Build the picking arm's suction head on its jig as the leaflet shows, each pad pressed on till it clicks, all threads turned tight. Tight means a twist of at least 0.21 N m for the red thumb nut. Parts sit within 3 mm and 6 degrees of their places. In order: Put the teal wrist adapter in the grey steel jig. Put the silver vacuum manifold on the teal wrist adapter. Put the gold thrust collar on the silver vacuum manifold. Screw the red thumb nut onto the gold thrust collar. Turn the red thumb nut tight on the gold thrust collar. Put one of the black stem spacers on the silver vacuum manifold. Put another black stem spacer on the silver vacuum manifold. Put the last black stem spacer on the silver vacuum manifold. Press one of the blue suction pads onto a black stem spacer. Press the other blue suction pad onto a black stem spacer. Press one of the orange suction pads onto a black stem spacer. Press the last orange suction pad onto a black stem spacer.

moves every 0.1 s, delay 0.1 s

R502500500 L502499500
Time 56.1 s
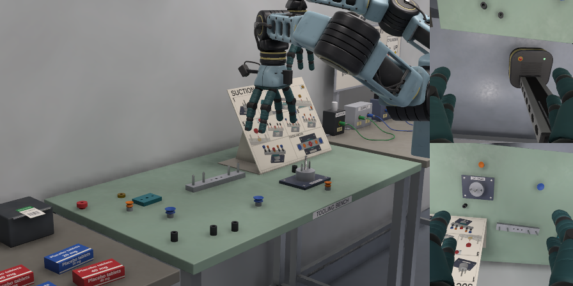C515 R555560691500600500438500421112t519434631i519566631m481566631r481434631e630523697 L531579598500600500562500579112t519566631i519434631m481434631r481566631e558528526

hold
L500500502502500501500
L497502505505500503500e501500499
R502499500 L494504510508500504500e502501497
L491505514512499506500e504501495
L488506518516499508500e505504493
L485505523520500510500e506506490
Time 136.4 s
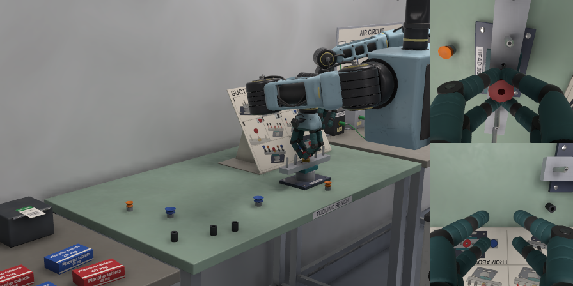C515 R588616758500600500432500427027t519479631i519522631m481522631r481479631e663543754 L569630713499600500435500576000t519506629i519493630m481494630r481506630e531572647

L500498499500575500500
L500498499501575500500
L500498499501575500500
L500498499501575500500
L500498499500575501500t500493497m500513494r500486493
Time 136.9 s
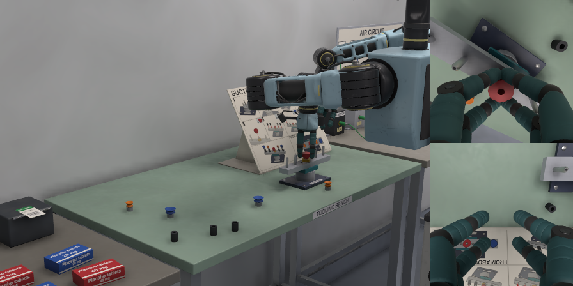C515 R588616758500600500432500427027t519479631i519522631m481522631r481479631e663543754 L569630713500600500538500592000t519506629i519493630m481494630r481506630e531570647

L500498499500575501500
L500498499500575501500
L500498499500575500500
L500498499500575500500
L500498499500575500500
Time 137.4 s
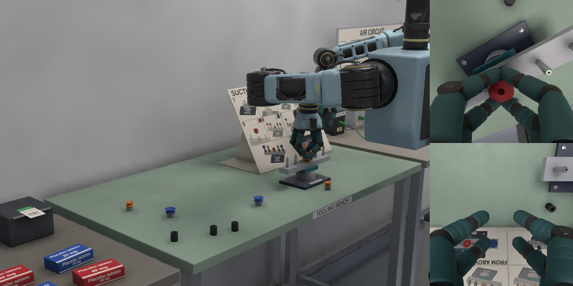C515 R588616758500600500432500427027t519479631i519522631m481522631r481479631e663543754 L569630713500600500600500508000t520506629i519493630m481494630r481506630e531568647

L500498499501575500500
L500498499501575500500
L500498499500575500500
L501498499500575500500
L501498499500575500500
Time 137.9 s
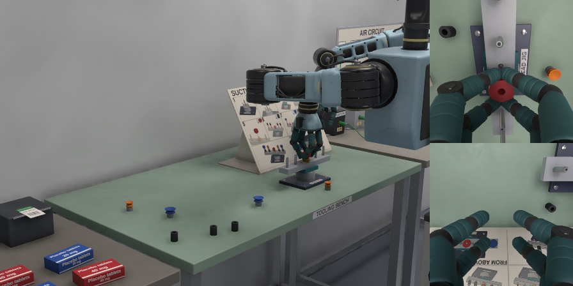C515 R588616758500600500432500427027t519479631i519522631m481522631r481479631e663543754 L569630713500600500553500415000t520506629i519493630m481494630r481506630e531566647

L501498499500574500500
L501498499500568500500
L501498499500558500500
L501498499500539500500
hold
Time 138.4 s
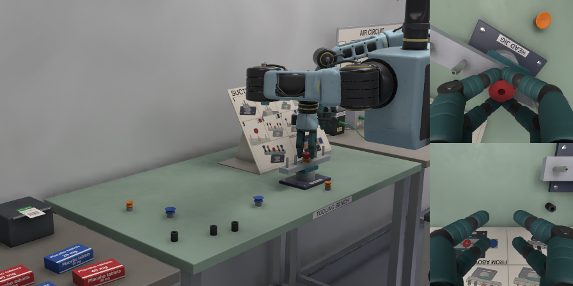C515 R588616758500600500432500427027t519479631i519522631m481522631r481479631e663543754 L569630713500600500464500407000t520506629i519493630m481494630r481506630e531565647

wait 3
Lt499493497i500513494
Lt499497498i500508496m500507496r500492495
Lt499505500i500498499m500497499r500502499
Lt499510501i500491501m500490501r500509501
Lt499510502i500490502m500489502r500510502
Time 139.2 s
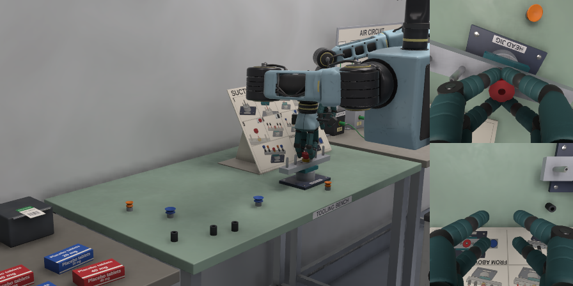C515 R588616758500600500432500427027t519479631i519522631m481522631r481479631e663543754 L569630713500600500459500409000t519509629i519492629m481493629r481508630e531565647

Lt499509502i500490502m500489502r500510502
Lt500503501i500494501m500495501r500508501
Li500499500m500499500
L499500499500497500500t500499500r500501500
L499500499500483500500r500498500
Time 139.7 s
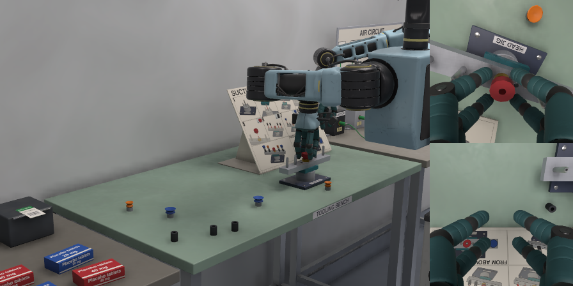C515 R589616758500600500432500427027t519479631i519522631m481522631r481479631e663543754 L570630713500600500459500409019t519518631i519482631m481483631r481519632e531565647

L500500498500466500500
L500499498500447500500
L500499498500435500500
L500499499501428500500
L500500499501426500500
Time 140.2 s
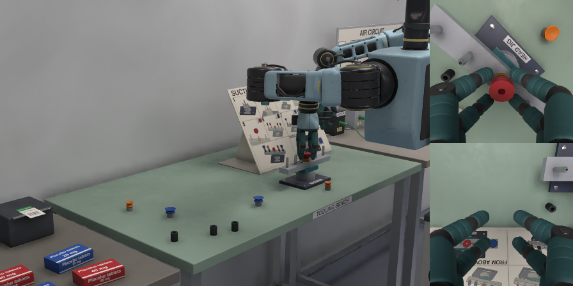C515 R588616758500600500432500427027t519479631i519522631m481522631r481479631e663543754 L569630713500600500520500402018t518517631i519483631m481483631r481517632e531566647

L500500499501425500500
L500500498500425499500
L500499498500425499500
L500499498500425500500
L501499498500425500500
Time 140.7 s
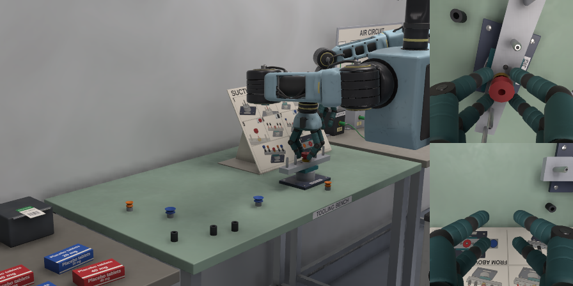C515 R588616758500600500432500427027t519479631i519522631m481522631r481479631e663543754 L569630713500600500596500473017t518517631i519483631m481483631r481517632e531567647

L501499499501425500500
L500500499501425500500
L500500499500425500500
L500500498500425500500
L501499498500425500500
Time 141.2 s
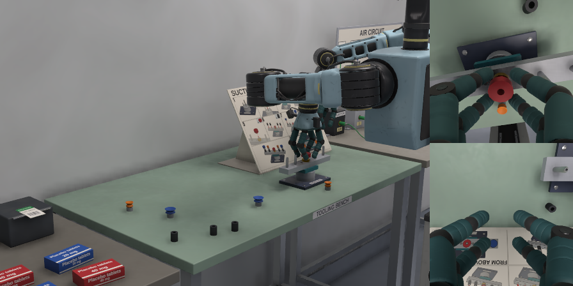C515 R588616758500600500432500427027t519479631i519522631m481522631r481479631e663543754 L569630713500600500568500574017t518517631i519483631m481483631r481517632e531569647

L500499498500425500500e501509499
L500499499500425500500
L500500499500426500500
L500500499500426500500
L500500498500425500500
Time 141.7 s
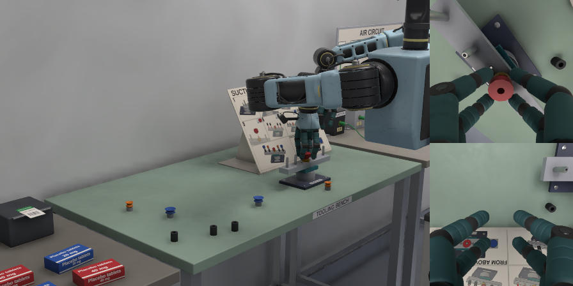C515 R588616758500600500432500427027t519479631i519522631m481522631r481479631e663543754 L569630713499600500466500594017t518517631i519483631m481483631r481517632e531572647

L500500498501425500500
L500499498501425500500
L500499499500425500500
L500499499500425499500
L501500499500426499500
